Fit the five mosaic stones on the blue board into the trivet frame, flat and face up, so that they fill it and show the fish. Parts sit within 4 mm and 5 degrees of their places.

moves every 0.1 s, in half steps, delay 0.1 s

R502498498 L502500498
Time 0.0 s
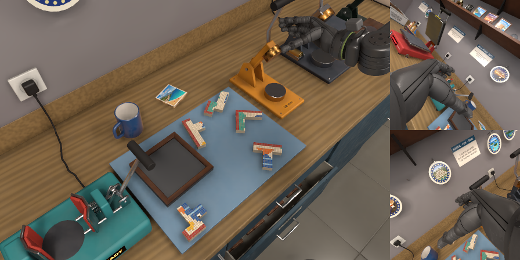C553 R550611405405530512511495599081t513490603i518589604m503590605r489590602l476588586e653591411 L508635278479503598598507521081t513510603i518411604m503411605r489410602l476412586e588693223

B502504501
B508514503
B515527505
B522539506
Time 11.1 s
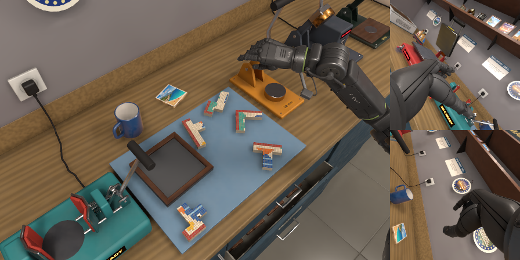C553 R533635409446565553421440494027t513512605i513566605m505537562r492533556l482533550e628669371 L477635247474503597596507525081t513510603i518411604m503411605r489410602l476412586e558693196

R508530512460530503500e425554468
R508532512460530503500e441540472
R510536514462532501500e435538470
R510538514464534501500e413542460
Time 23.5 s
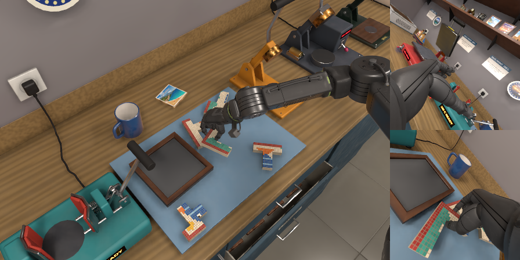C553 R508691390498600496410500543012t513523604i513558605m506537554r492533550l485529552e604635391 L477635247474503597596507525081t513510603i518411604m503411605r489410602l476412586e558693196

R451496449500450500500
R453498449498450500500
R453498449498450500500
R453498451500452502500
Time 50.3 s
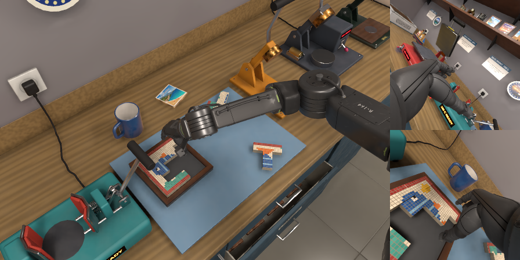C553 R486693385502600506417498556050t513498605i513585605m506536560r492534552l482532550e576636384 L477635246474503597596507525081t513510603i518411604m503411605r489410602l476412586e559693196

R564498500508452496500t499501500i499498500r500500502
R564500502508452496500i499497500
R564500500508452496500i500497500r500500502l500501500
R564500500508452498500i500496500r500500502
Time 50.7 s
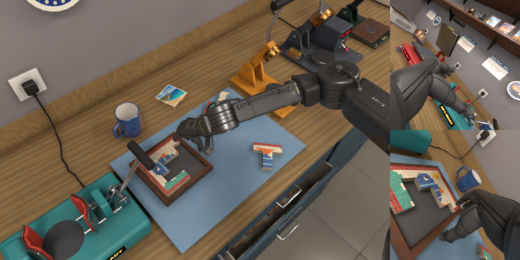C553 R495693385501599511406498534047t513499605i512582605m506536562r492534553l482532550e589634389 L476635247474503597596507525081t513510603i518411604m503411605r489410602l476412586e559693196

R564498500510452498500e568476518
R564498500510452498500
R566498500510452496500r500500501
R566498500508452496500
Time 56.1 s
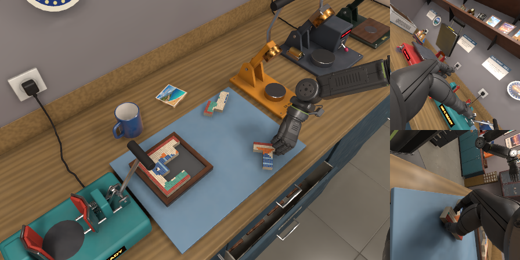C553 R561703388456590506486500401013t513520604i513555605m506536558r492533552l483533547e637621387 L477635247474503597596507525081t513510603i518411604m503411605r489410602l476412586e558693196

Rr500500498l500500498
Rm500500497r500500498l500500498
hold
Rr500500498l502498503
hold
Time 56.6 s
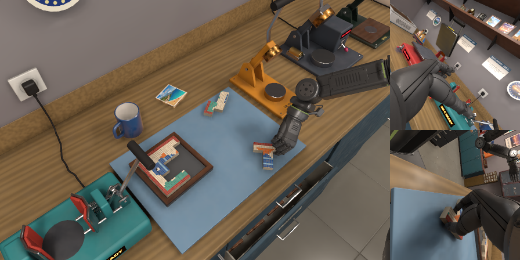C553 R561703388457590506486500401013t513520604i513555605m506536555r492533550l482533545e637621387 L477635247474503597596507525081t513510603i518411604m503411605r489410602l476412586e558693196

Rl502498504
Rl502498504
hold
Rl501498503
hold
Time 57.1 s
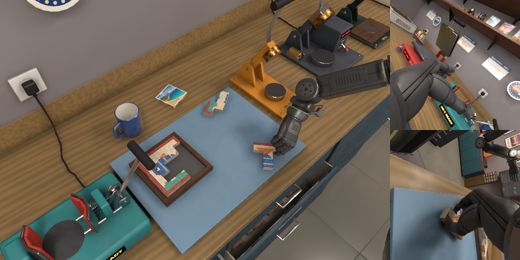C553 R561703388456590506486500401013t513520604i513555605m506536554r492533549l484528552e637621387 L477635247474503597596507525081t513510603i518411604m503411605r489410602l476412586e558693196

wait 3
R500482498500500502500
R498466498500502504500
R478446493502506508500
R454436489502514508500
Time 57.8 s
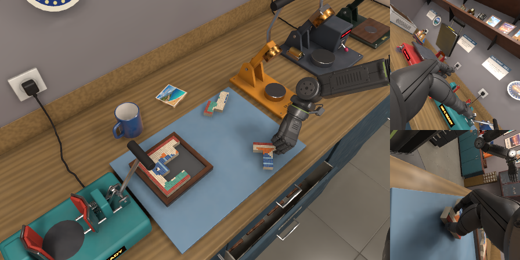C553 R560699388455589507484500401013t513520604i513555605m506536554r492533549l484528552e639619386 L477635247474503597596507525081t513510603i518411604m503411605r489410602l476412586e558693196

R418444482502524506500
R391464477502534504500
R371482474500540502500
R363492472500544502500
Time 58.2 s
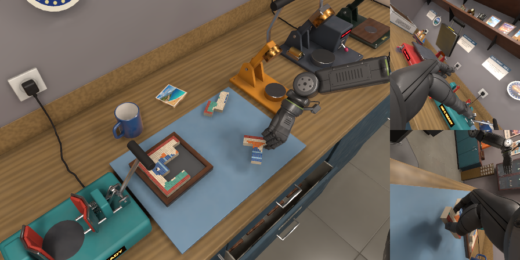C553 R544692385455588516468501405013t512520604i513555605m506536554r492533549l484528552e634621388 L477635247474503597596507525081t513510603i518411604m503411605r489410602l476412586e558693196

R359496472500544502500
R359496472500544502500e399526521
R359494470502544502500e387516517
R359494470502542502500
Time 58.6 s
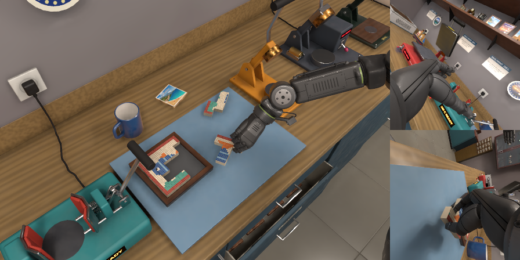C553 R524692382460588525448501415013t512520604i513555605m506536554r492533549l484528552e617626392 L477635247474503597596507525081t513510603i518411604m503411605r489410602l476412586e559693196

R365496472502540502500
R377500475502538502500
R402506481502530504500
R432510486502522504500
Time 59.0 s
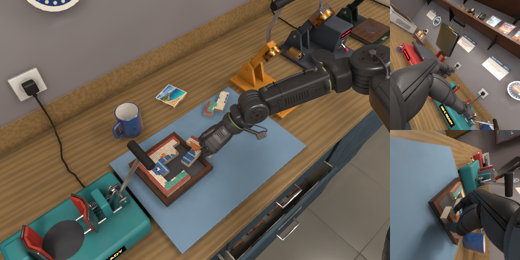C553 R502692378467588534430501428013t512520604i513555605m506536554r492533549l484528552e598628391 L476635247474503597596507525081t513510603i518411604m503411605r489410602l476412586e558693196

R464508491
hold
R498502498500502500500
hold
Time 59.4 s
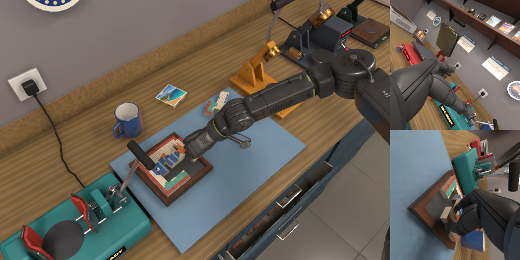C553 R495694377468588536425500434013t512520604i513555605m506536554r492533549l484528552e594629391 L477635247474503597596507525081t513510603i518411604m503411605r489410602l476412586e559693196

hold
hold
R502498498502502504500
R502502498502504506500
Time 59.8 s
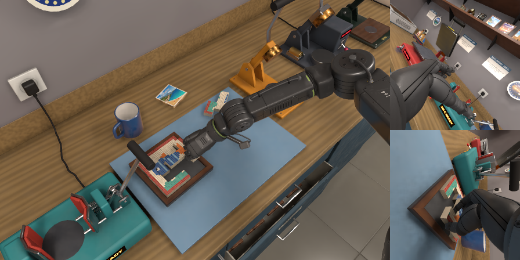C553 R495694377468588536425500434013t512520604i513555605m506536554r492533549l484528552e594629391 L476635247474503597596507525081t513510603i518411604m503411605r489410602l476412586e558693196

R504504498504504508500
R504506498502504508500
R502508498502502506500
R502508498
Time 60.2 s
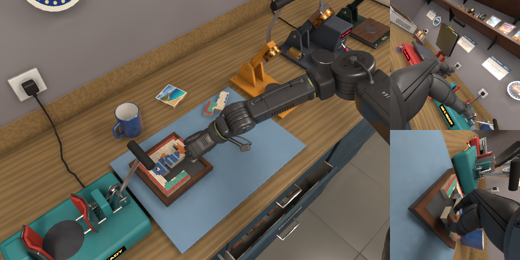C553 R495695377466586538424498436013t512520604i513555605m506536554r492533549l484528552e595631391 L477635247474503597596507525081t513510603i518411604m503411605r489410602l476412586e558693196

R500510498
R498510500
R496510502
R498510502
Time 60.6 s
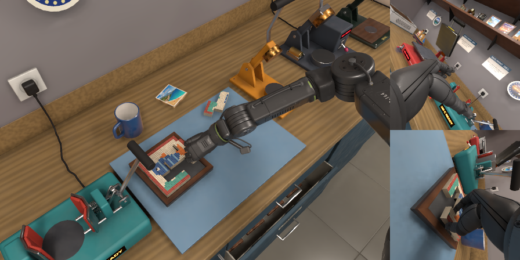C553 R495697377465586538424498436013t512520604i513555605m506536554r492533549l484528552e594632390 L476635247474503597596507525081t513510603i518411604m503411605r489410602l476412586e558693196

R500510500
R502510498
R502508498
R502506500
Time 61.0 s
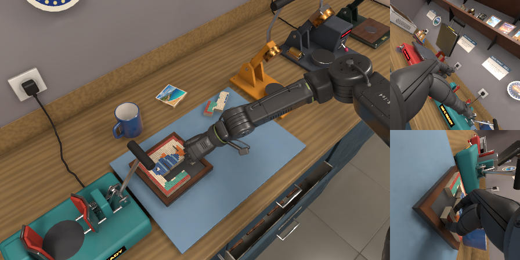C553 R495699378465586538424498436013t512520604i513555605m506536554r492533549l484528552e594633390 L476635247474503597596507525081t513510603i518411604m503411605r489410602l476412586e558693196

hold
hold
Rt504534485i506466482
Rt501515496i502484495l500501500
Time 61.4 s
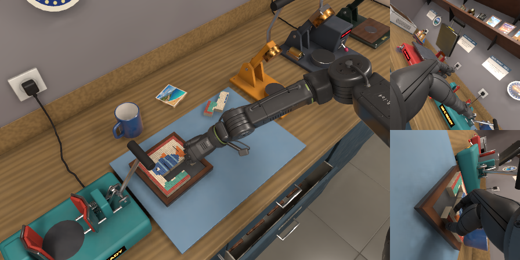C553 R495700378465586538424498436013t512521604i513555605m506536554r492533549l484528552e594633390 L477635246474503597596507525081t513510603i518411604m503411605r489410602l476412586e558693196

R500498500t500499500i500501500l500501500
R502492500t500499500l501500500
R502480500t500498500i500501500l500499500
R502466502498504500500t500498500i500501500
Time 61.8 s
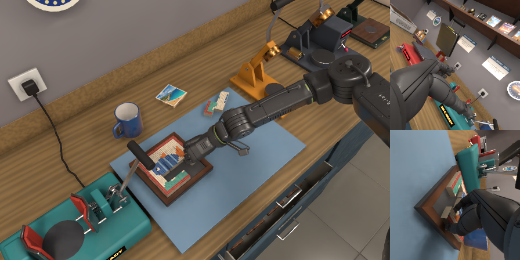C553 R494699378465586538424498436016t512518604i513558606m506536554r492533549l484528552e594632390 L476635247474503597596507525081t513510603i518411604m503411605r489410602l476412586e558693196

R504462510494514500500t500496500i500503500
R508466518488528500500t501492500i500509500m500500504r500500502l500502499
R509476524484536500500t501489500i500514500m500500505r500501504l500502500
R509486528482542500500t501486500i500517500m500500505r500500504l500503498
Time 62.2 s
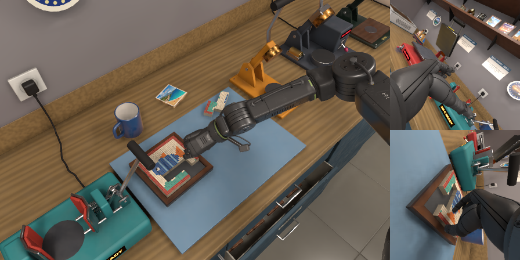C553 R495694380469587538418496443025t512513604i513564606m506536556r492533550l483529552e596631391 L477635247474503597596507525081t513510603i518411604m503411605r489410602l476412586e558693196

R509494532482544498500t500484500i500517499m499500504
R511498532482546498500t500486500i500514499m499500503r500500502l500501500
R511496532482546500500l500501500
R511496532482546500500r500500502e502500500
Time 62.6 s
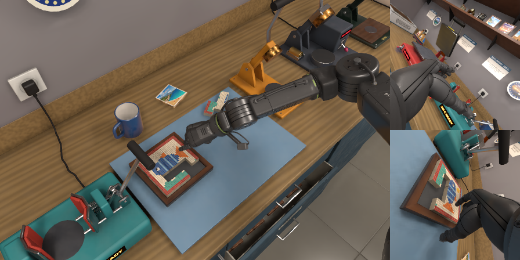C553 R497693385480592534406492467054t512494605i513585605m505536561r492534553l483531551e598633391 L476635247474503597596507525081t513510603i518411604m503411605r489410602l476412586e558693196

R511496532482546500500l500501500
R509498534482546498500l500501500
R509498534482546498500
R511498532482544500500
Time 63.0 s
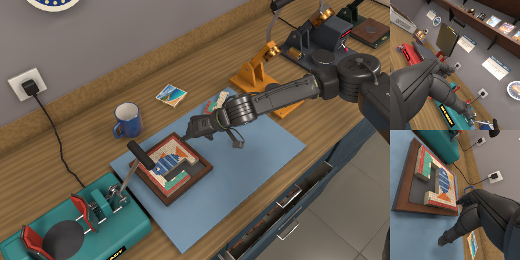C553 R499693391489595529401490494056t512493604i513586605m505536562r492533555l482532551e598633391 L477635247474503597596507525081t513510603i518411604m503411605r489410602l476412586e559693196

R511498532482544500500
R511498534484546500500
R511498534482546498500
R511498532482546498500
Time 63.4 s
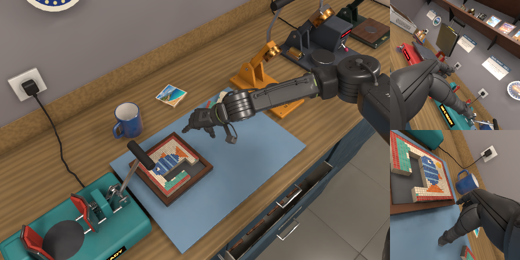C553 R501693397496598520403492521056t512493604i513586605m505536562r492533555l482532550e598633390 L477635247474503597596507525081t513510603i518411604m503411605r489410602l476412586e559693196

R511498534482546498500
R511496532482544500500
R513498534484544502500
R513498532486544506500
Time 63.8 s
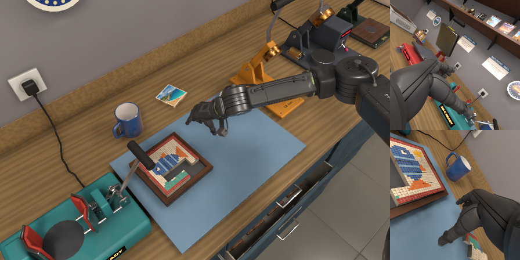C553 R503693403501600508413497549056t512493604i513586605m505536562r492533555l482532550e597634390 L476635247474503597596507525081t513510603i518411604m503411605r489410602l476412586e559693196

R513498532490546510500
R513498532492546514500
R515498532494546516500
R515498532494546518500e504498502
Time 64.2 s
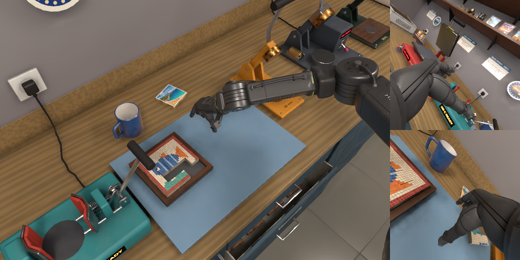C553 R504693408497600503427496568056t512493604i513586605m505536562r492533555l482532550e598635390 L477635247474503597596507525081t513510603i518411604m503411605r489410602l476412586e559693196

R515498532496544518500e504496502
R515498532496544518500e504502500
R515498530494544518500
R515498530494546518500
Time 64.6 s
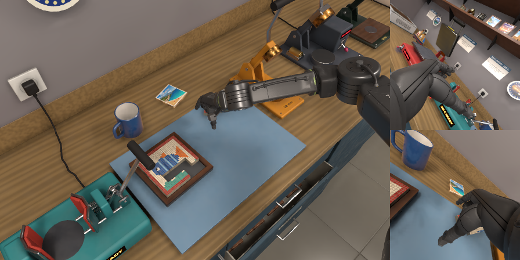C553 R506693414487599501448492585056t512493604i513586605m505536562r492533555l482532550e599635390 L476635247474503597596507525081t513510603i518411604m503411605r489410602l476412586e558693196

R515498530494546518500
R515500530496546518500
R513498530496546518500
R515500530496546518500
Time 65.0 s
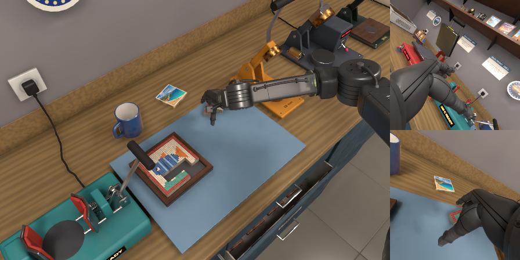C553 R508693419477597502473492596056t512493604i513586605m505536562r492533555l482532550e599636390 L477635247474503597596507525081t513510603i518411604m503411605r489410602l476412586e559693196

R515498530494546518500
R515498530494544518500
R515498530494544516500
R513500530496544516500
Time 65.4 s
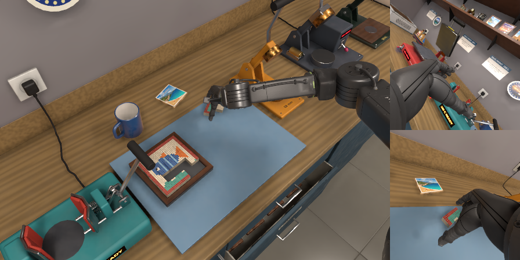C553 R510693425468595506500494600056t512493604i513586605m505536562r492533555l482532550e598638390 L477635247474503597596507525081t513510603i518411604m503411605r489410602l476412586e559693196

R513504528496544516500
R511508526496542516500e484506496
R511514520496532512500
R508518512498522508500
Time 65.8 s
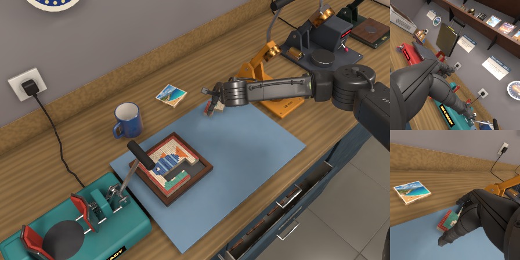C553 R512694430462592511525498597056t512493604i513586605m505536562r492533555l482532550e596639389 L477635247474503597596507525081t513510603i518411604m503411605r489410602l476412586e559693196

R504514506
R502508500500506502500
hold
hold
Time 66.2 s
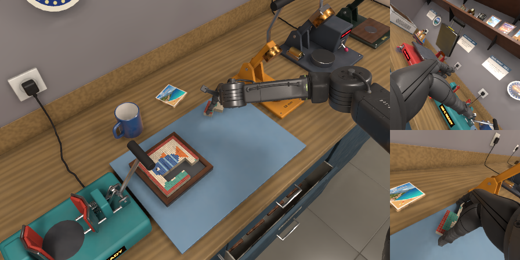C553 R512696431460591513532500595056t512493604i513586605m505536562r492533555l482532550e595640389 L477635247474503597596507525081t513510603i518411604m503411605r489410602l476412586e558693196

hold
R502508498t500505500i500495500
R502518496500500502500
R504528496t500505500i500495500
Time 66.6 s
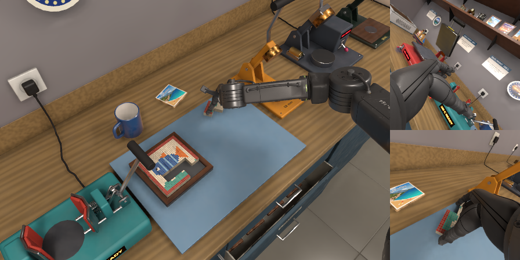C553 R512698431460591513532500595049t513497605i513581605m505536562r492533555l482532550e595640388 L477635247474503597596507525081t513510603i518411604m503411605r489410602l476412586e559693196

R504530496t500504500i500494500
R502524498t500505500i500494500
R500516498t500505500i500494500
R502508498t500505500i500494500
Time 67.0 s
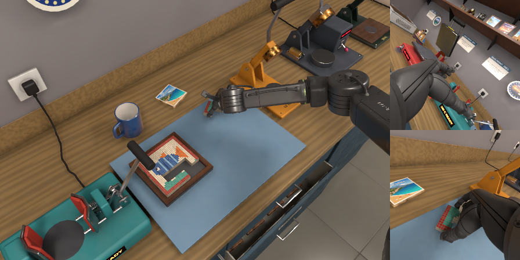C553 R513702431460590513532500595041t513502604i513575605m505536562r492533555l482532550e594642388 L477635247474503597596507525081t513510603i518411604m503411605r489410602l476412586e559693196

Rt500504500i500494500
Rt500504500i500499500
Rt501515500i501485499l500501499
Rt502531495i503469494m501500498r500500498l500500498
Rt504543489i505457486m501500497
R500498498t503543488r500500497l501500498
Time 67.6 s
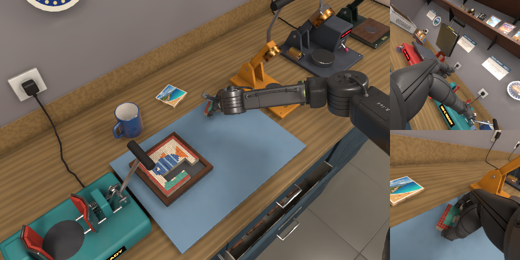C553 R513703431460591513532500595035t513506605i513571605m505536561r492533554l482533549e594642388 L477635247474503597596507525081t513510603i518411604m503411605r489410602l476412586e559693196

Rt504544487i505457485m500500497l501500498
Rm500500497r500500498
Rt504543487i507456485r499500498l500500498
Rt503543487m500500497r499500498l500500498
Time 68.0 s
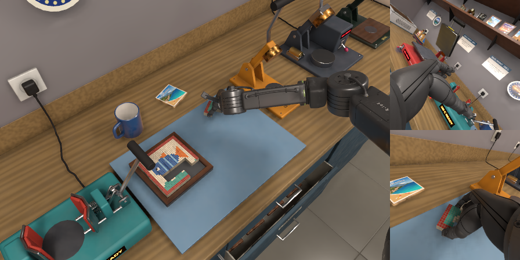C553 R513703431460590513532500595034t513507605i512572605m506536556r492533550l483533546e594642388 L477635247474503597596507525081t513510603i518411604m503411605r489410602l476412586e559693196

hold
Rm500500498r500501498l500500498
hold
Rm500501499l500501499
hold
R500500500t502542487m500501499r500501499l500501499
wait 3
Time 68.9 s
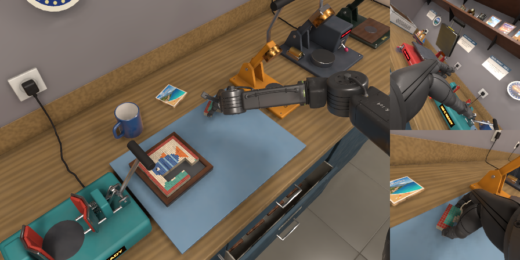C553 R512703431460590513532500595035t512507605i512572605m506538553r492535548l482534543e594643388 L477635246474503597596507525081t513510603i518411604m503411605r489410602l476412586e559693196

Rr500501499l502498504
Ri506455484
Rl502498504
Rl502498504
Ri504455484l502498504
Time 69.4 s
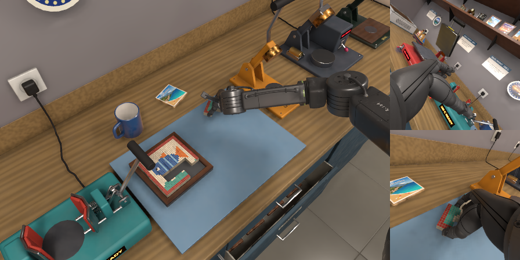C553 R512703431460590513532501595035t512508605i514572605m506538553r492536547l484531547e594643388 L477635247474503597596507525081t513510603i518411604m503411605r489410602l476412586e558693196

Rl502498504
hold
hold
hold
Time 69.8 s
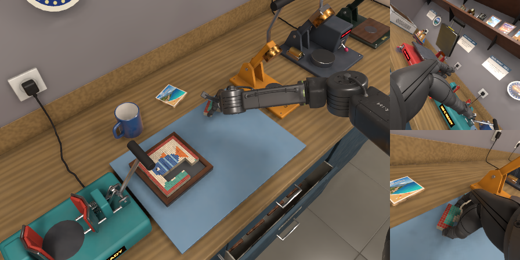C553 R512703431460590513532501595035t512508605i513572605m506538553r492536547l485529552e594643388 L477635247474503597596507525081t513510603i518411604m503411605r489410602l476412586e559693196

R502484498500500498500
R502468498500498496500
R498446492500490494500
R496436484498482494500
R495444474498470494500
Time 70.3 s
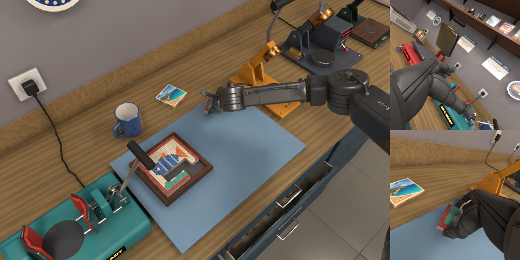C553 R512696430462592511528500596035t511508605i513572605m506538553r492536547l485529552e596640389 L476635247474503597596507525081t513510603i518411604m503411605r489410602l476412586e559693196

R495462468500460496500
R493482464500454498500
R491490464500452500500
R491496464500452502500
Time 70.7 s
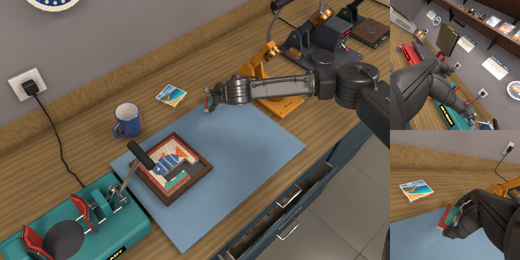C553 R511692426462592503507500600035t511508605i513572605m506538553r492536547l485529552e601637390 L477635247474503597596507525081t513510603i518411604m503411605r489410602l476412586e559693196

R491496462500452502500e526486505
R493496462500452500500e522484505
R491496462500452500500
R491498462500452500500
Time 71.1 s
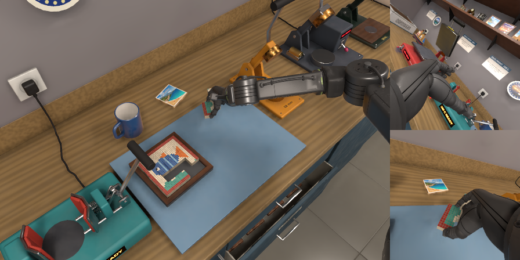C553 R509692419462592492479500598035t511508605i513572605m506538553r492536547l485529552e605635391 L477635247474503597596507525081t513510603i518411604m503411605r489410602l476412586e559693196

R491498462500452502500
R491496462500452502500
R491496462500452500500
R491496462500452500500
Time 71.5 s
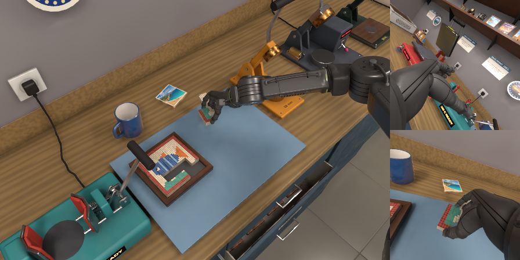C553 R508692413466592482453500588035t511508605i513572605m506538553r492536547l485529552e607634391 L477635247474503597596507525081t513510603i518411604m503411605r489410602l476412586e559693196

R491496462500452500500
R489496462500452502500
R489496462500452502500
R489496462500452500500
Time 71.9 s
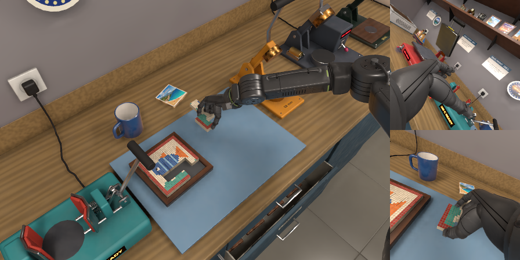C553 R506692405473592472428500569035t511508605i513572605m506538553r492536547l485529552e607633391 L477635247474503597596507525081t513510603i518411604m503411605r489410602l476412586e559693196

R489496462500452500500
R489496460500452500500
R489496460500452502500
R489496460500452502500
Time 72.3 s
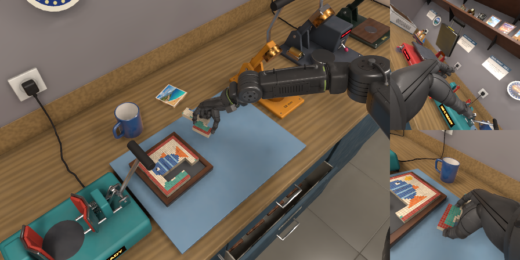C553 R504692399482592465412501547035t511508605i513572605m506538553r492536547l485529552e604634391 L476635247474503597596507525081t513510603i518411604m503411605r489410602l476412586e559693196

R489498460500450502500
R489498460502450500500
R489498460502452500500
R489496460500452500500e460510493
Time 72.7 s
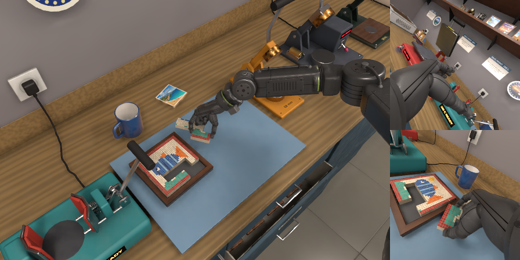C553 R502692393491592462403500524035t511508605i513572605m506538553r492536547l485529552e600637390 L477635247474503597596507525081t513510603i518411604m503411605r489410602l476412586e559693196

R489496460500452500500
R489496462500452500500
R489498460500452500500
R489498460500452502500
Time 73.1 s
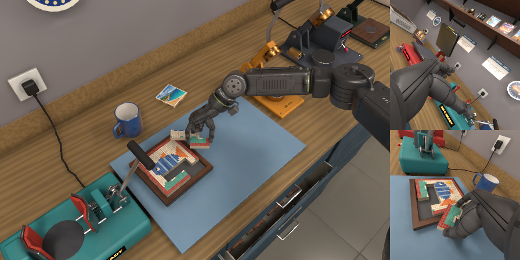C553 R501692386503592461400501493035t511508605i513572605m506538553r492536547l485529552e593639388 L477635247474503597596507525081t513510603i518411604m503411605r489410602l476412586e559693196

R489496458500452502500
R489496458500452500500
R489496458500452500500
R487498460500452500500
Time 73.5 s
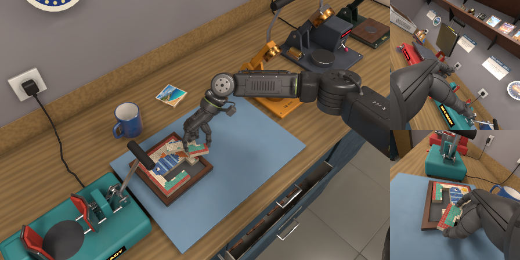C553 R499692379514592463406500466035t511508605i513572605m506538553r492536547l485529552e584641385 L477635247474503597596507525081t513510603i518411604m503411605r489410602l476412586e559693196

R489498460500452500500
R489500460500454500500
R491504462500458500500e441494472
R493510470500466500500e449492475
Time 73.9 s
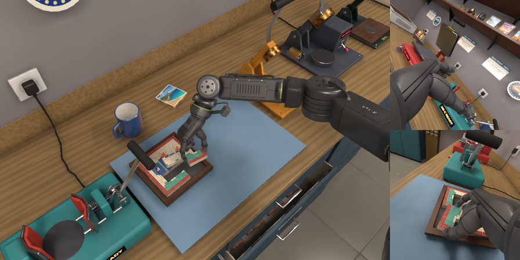C553 R497692373523592468419500442035t511508605i513572605m506538553r492536547l485529552e574642381 L476635247474503597596507525081t513510603i518411604m503411605r489410602l476412586e559693196

R497514478500476500500e463496479
Re476498487
R500504494502494502500
hold
